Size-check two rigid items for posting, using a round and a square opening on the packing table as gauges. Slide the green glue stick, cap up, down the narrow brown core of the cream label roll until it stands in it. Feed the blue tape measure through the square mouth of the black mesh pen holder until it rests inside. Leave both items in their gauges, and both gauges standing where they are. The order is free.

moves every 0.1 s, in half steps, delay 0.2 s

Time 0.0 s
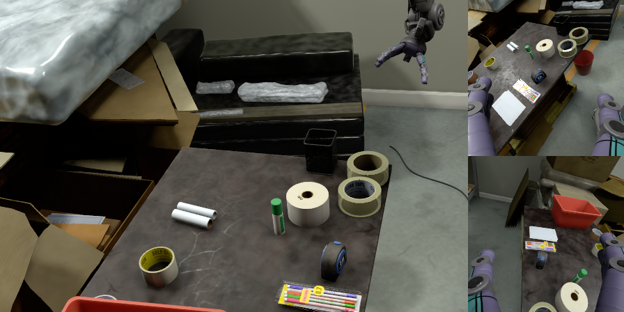C534 R568637512450527417415464539083t500450596i508549597m492549597e577573535 L585635411454549574588536531083t500550596i508451597m492451597e648580371

hold
R500504500 L500504500
R500518500e500518500 L500518500e500518500
R500534500e502534499 L500534500e501534502
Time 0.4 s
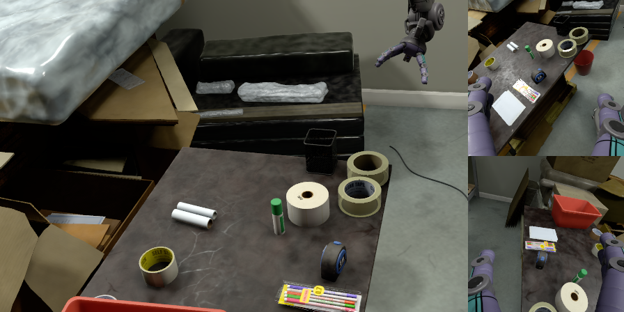C534 R568637512450527417415464539083t500450596i508549597m492549597e577573535 L585635411454549575588536530083t500550596i508451597m492451597e648580371

R500544500e500546500 L500544500e500546500
R500550500e497550507 L500550500e498550497
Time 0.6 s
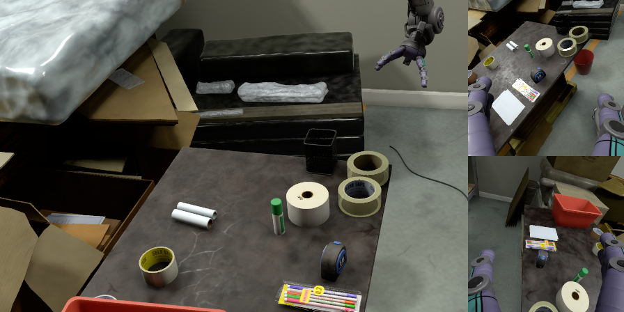C534 R568641512450527417415464539083t500450596i508549597m492549597e577577535 L585639411454549574588536530083t500550596i508451597m492451597e648584371

R500548500e497548507 L500548500e498544497
R501540502e499540503 L500540500e500538500
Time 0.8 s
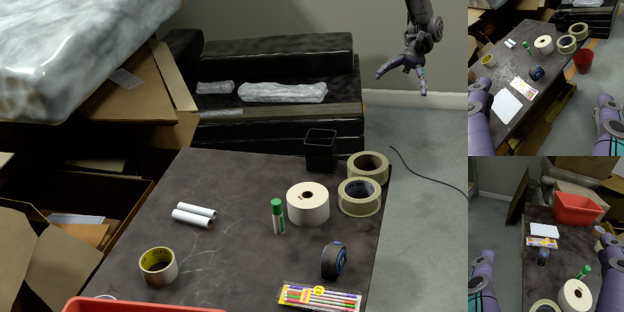C534 R568648512450527417415465539083t500450596i508549597m492549597e577582536 L585646411454549575588536530083t500550596i508451597m492451597e648589371

R501536502e502536499 L500536500e501536502
R502534499e501534494 L503534501e501536502
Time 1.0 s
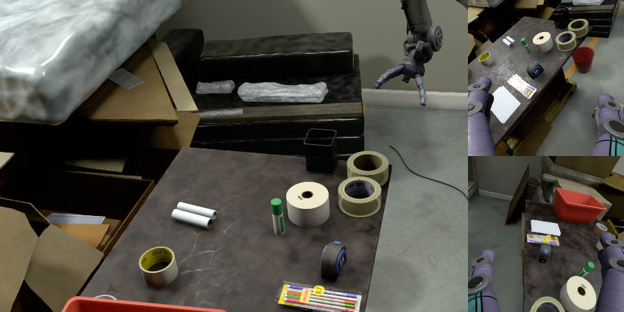C534 R568652512450527417415464539083t500450596i508549597m492549597e577587536 L585649411454549574588536531083t500550596i508451597m492451597e648594371

R502524499e503526489 L503524501e505530504
R500510500 L500510500
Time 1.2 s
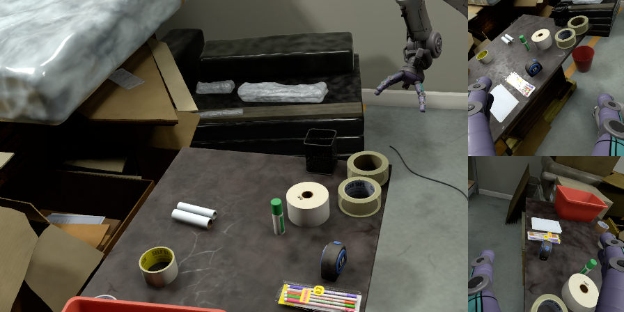C534 R568656512450527417415464539083t500450596i508549597m492549597e577591536 L585653411454549574588536530083t500550596i508451597m492451597e648598371

hold
hold
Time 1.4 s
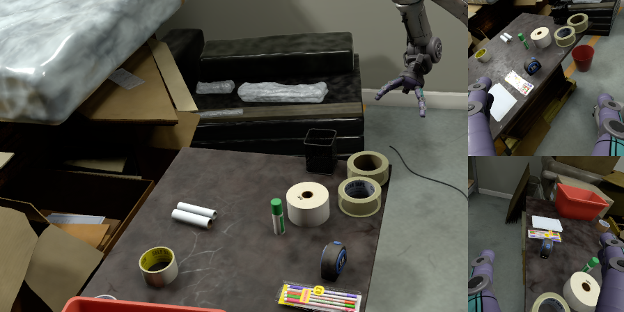C534 R568657512450527418415464539083t500450596i508549597m492549597e577593535 L585655411454549574588536531083t500550596i508451597m492451597e648600371

hold
hold
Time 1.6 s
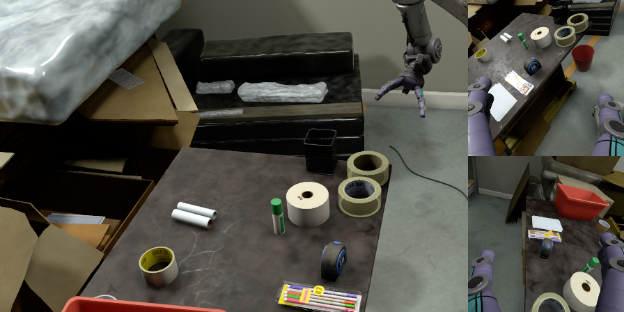C534 R568657512450527417415464539083t500450596i508549597m492549597e577593535 L585655411454549574588536530083t500550596i508451597m492451597e648600371

R489504502499504498500t500502500i500498500m500498500
R476510503500508496500t500505500i500495500m500495500
R458520505500514493500t500509500i500492500m500492500
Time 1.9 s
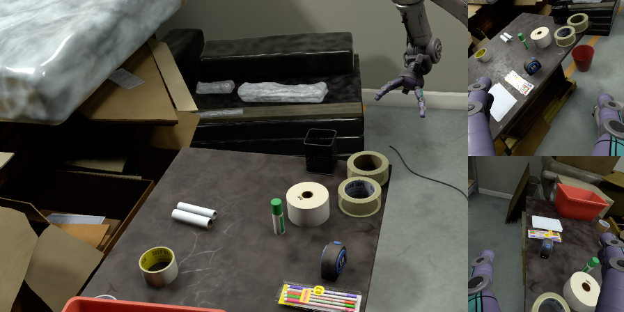C534 R568657512450527418415465540083t500450596i508549597m492549597e577593535 L585655411454549574588536530083t500550596i508451597m492451597e648600371

R440528506500520488500t500510500i500490500m500490500
R428536502501526486500t500510500i500489500m500489500
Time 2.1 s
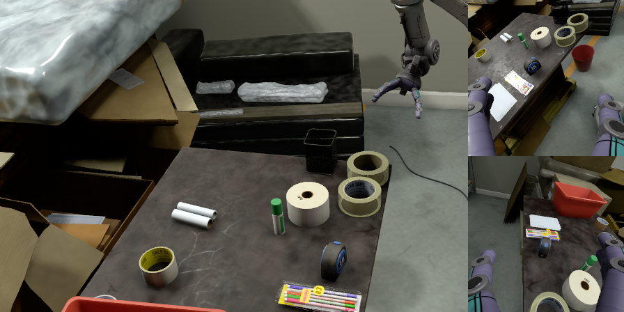C534 R564659513448528420416466543081t500453596i508545597m492545597e576594535 L585655411454549574588536530083t500550596i508451597m492451597e648600371

R425542497500530484500t500508500i500490500m500490500
R433542490498530485500t500507500i500496500m500496500
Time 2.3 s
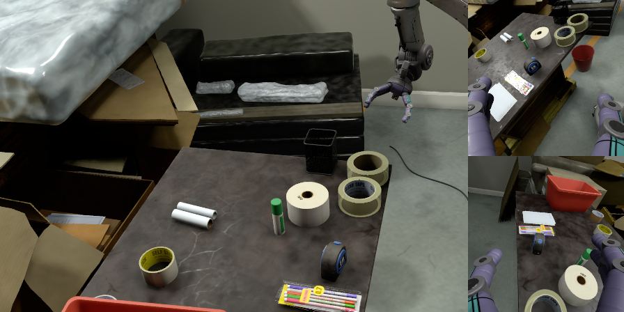C534 R557662513442531424419471550068t500460596i508539597m492539597e575595535 L585655411454549574588536530083t500550596i508451597m492451597e648600371

R440540483499530487500t500503500i500501500m500501500
R448540476499532487500t500505501i500492500m500492500
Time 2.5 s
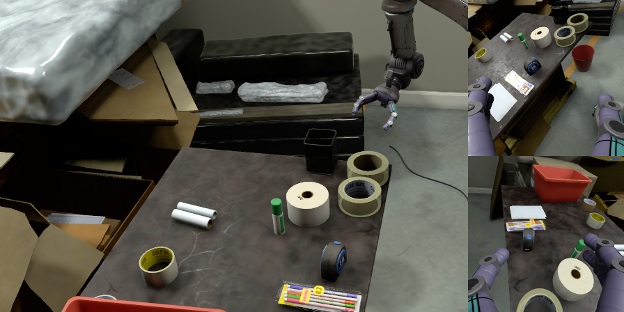C534 R549667513436534431423476559058t500465596i508534597m492534597e574598535 L585655411454549574588536530083t500550596i508451597m492451597e648600371

R456542473497532488500t500495500i500499500m500499500
R457542475495532489500t500498499i500498499m500498499
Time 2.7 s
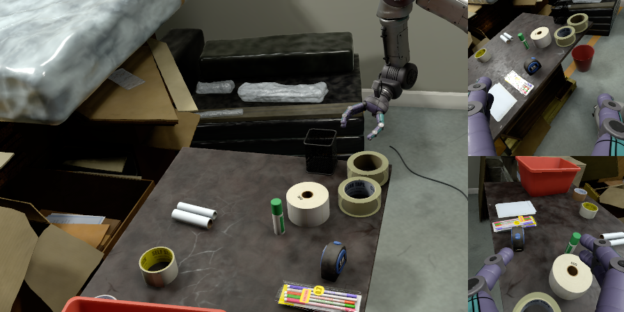C534 R542672510430537439430480568056t500467597i508534597m492534597e572601535 L585655411454549574588536530083t500550596i508451597m492451597e648600371

R453542477495532489500t500501499i500499499m500499499
R448542480496532490500t500519497i500487498m500487498
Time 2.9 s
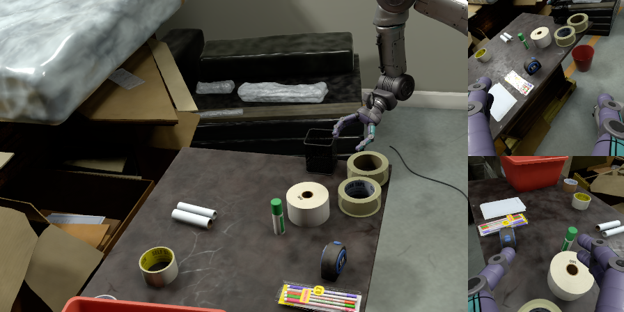C534 R537677508425540447438484577053t500466597i508530597m492530597e570605535 L585655411454549574588536530083t500550596i508451597m492451597e648600371

R441542484495532491500t500502500i500501500m500501500
R438540487493532493500t500498500
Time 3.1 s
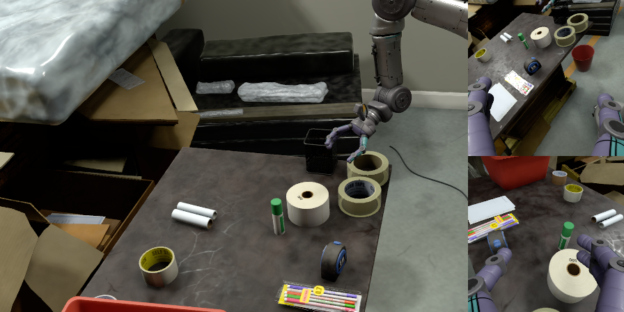C534 R532681505421542456447488584052t500467596i508530597m492530597e568610533 L585655411454549574588536530083t500550596i508451597m492451597e648600371

R438540487494532494500
R438540487494532494500
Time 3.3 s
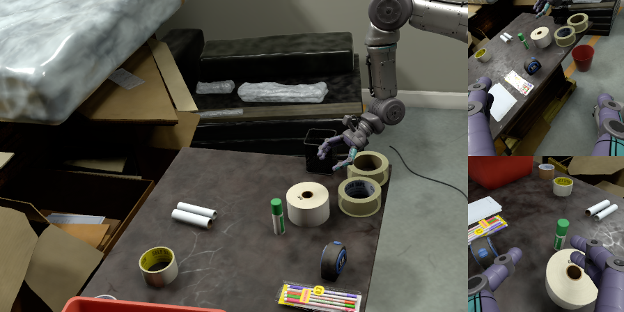C534 R525686504417544465457492590041t500474596i508526596m492526596e565614529 L585655411454549574588536530083t500550596i508451597m492451597e648600371

R438540487494532494500
R445538487495530496500
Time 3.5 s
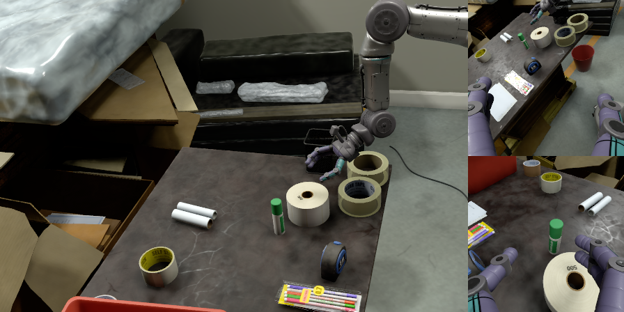C534 R518691502415545474468494595050t500469596i508530597m492530597e563619524 L585655411454549574588536530083t500550596i508451597m492451597e648600371

R453534489494526499500
R465522493496520498500
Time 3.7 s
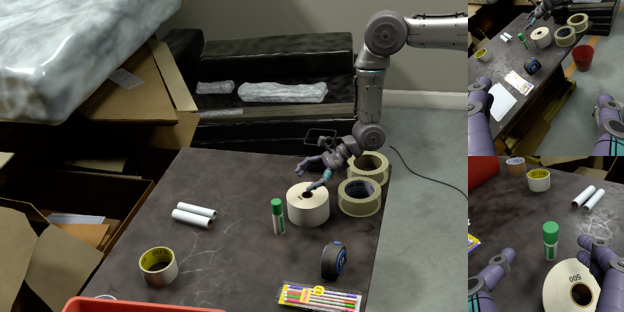C534 R511695501413547484480497598052t500468596i508531597m492531597e561624519 L585655411454549574588536530083t500550596i508451597m492451597e648600371

R479512496497512499500
R492506498
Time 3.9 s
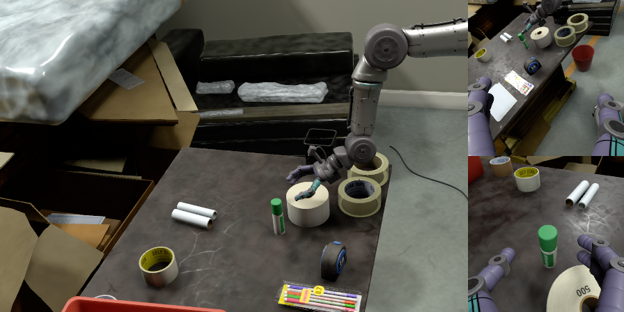C534 R506699500412547491489499599052t500468596i508531597m492531597e561627515 L585655411454549574588536530083t500550596i508451597m492451597e648600371

hold
R500500500
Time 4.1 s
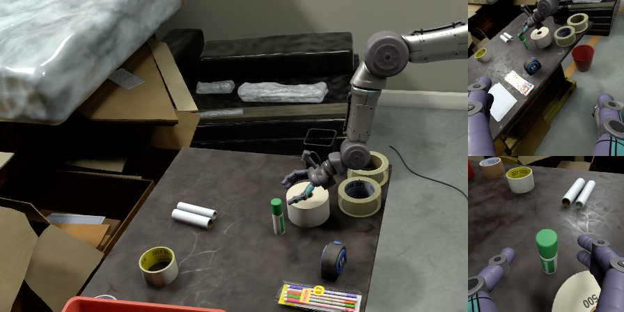C534 R504700500412547493493500600052t500468596i508531597m492531597e561629514 L585655411454549574588536530083t500550596i508451597m492451597e648600371

hold
R498500501t500502500i500498500m500498500
R491508501t500506500i500495500m500495500
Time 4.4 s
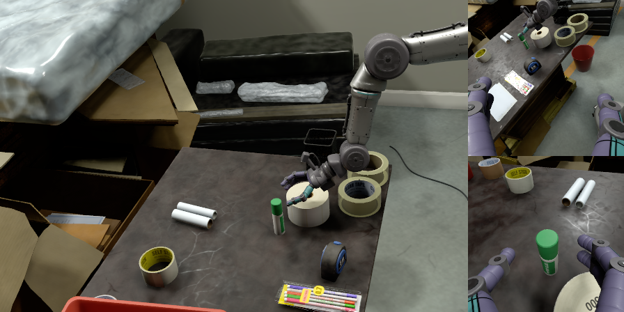C534 R504700499412547493493500600052t500468596i508531597m492531597e561629514 L585655411454549574588536530083t500550596i508451597m492451597e648600371

R484516500t500505500
R478524499i500495500m500495500
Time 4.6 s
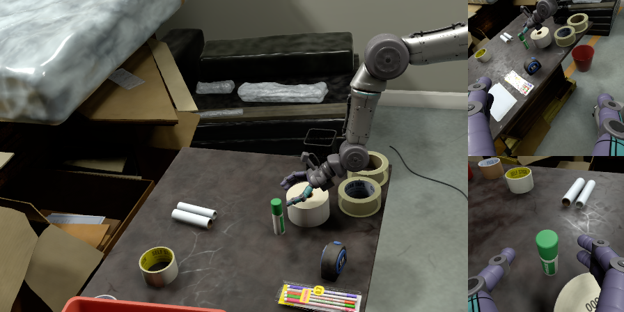C534 R503701500412547493493500600049t500470596i508530597m492530597e561630514 L585655411454549574588536530083t500550596i508451597m492451597e648600371

R474530500t500503500i500495500m500495500
R479526501t500504500i500495500m500495500
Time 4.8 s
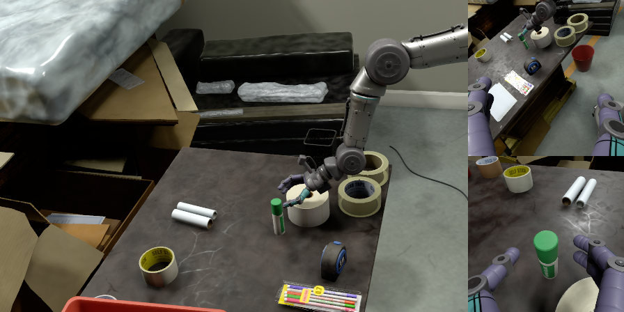C534 R501703500412547493493500600043t500473596i508527597m492527597e561634513 L585655411454549574588536530083t500550596i508451597m492451597e648600371

R488516500t500505500i500495500m500495500
R494508499500502500500t500505500i500495500m500495500
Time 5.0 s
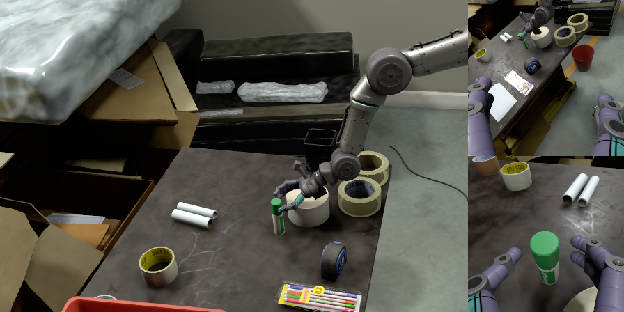C534 R498707500412547493493500600037t500475596i508523597m492523597e562638511 L585655411454549574588536530083t500550596i508451597m492451597e648600371

Rt500505500i500495500m500495500
Rt500505500i500495500m500495500
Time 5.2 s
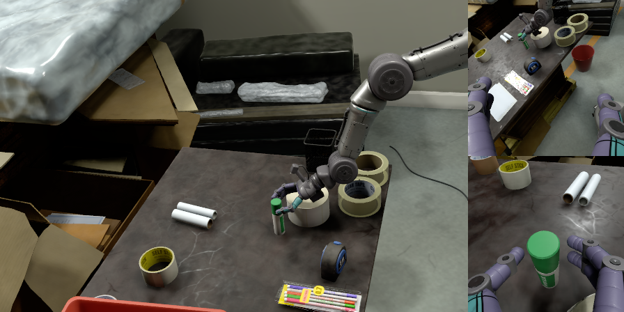C534 R497708499412547494493500600033t500477596i508521597m492521597e562640510 L585655411454549574588536530083t500550596i508451597m492451597e648600371

Rt500505500i500495500m500495500
Rt500505500i500495500m500495500
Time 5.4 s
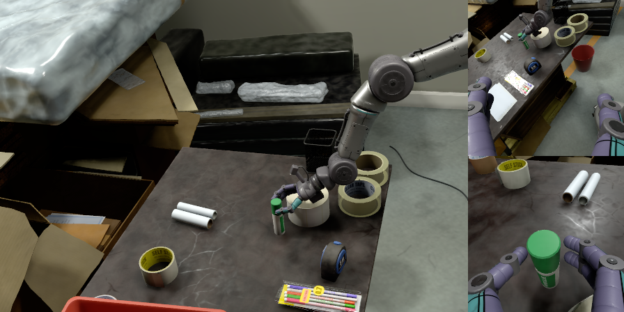C534 R497708499412547494493500600026t500481596i508518597m492518597e562640510 L585655411454549574588536530083t500550596i508451597m492451597e648600371

Rt500505500i500495500m500495500
Rt500501500i500495500m500497500
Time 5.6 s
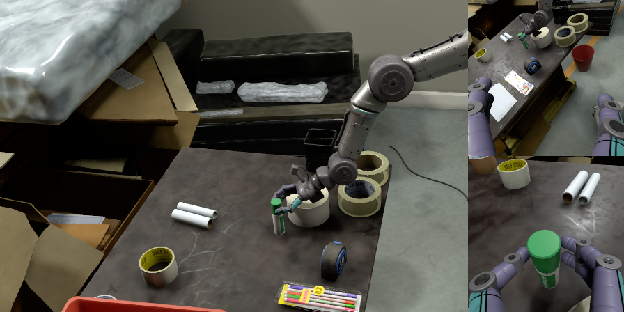C534 R497708499412547494494500600022t500483596i508516597m492516597e562640510 L585655411454549574588536530083t500550596i508451597m492451597e648600371

Rt500506498i500496499m500496499
Rt500514494i500491496m500491496
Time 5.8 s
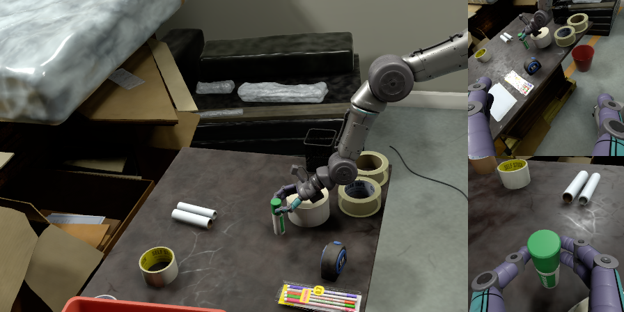C534 R497708499412547494494500600021t500483597i508515597m492515597e562640510 L585655411454549575588536530083t500550596i508451597m492451597e648600371

Rt500521490i500486494m500485494
Rt500521490i500485494m500485494
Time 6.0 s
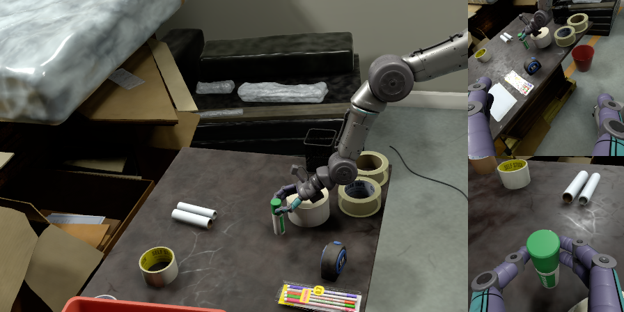C534 R497708499412547494494500600020t500483596i508515597m492515597e562640510 L585655411454549575588536530083t500550596i508451597m492451597e648600371

Ri500484494m500484494
R500498500
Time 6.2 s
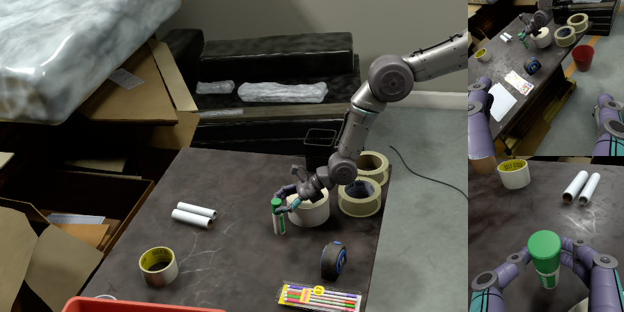C534 R497708499412547494494500600019t500485596i508514597m492515596e562640510 L585655411454549575588536530083t500550596i508451597m492451597e648600371

R500488500
R501476502
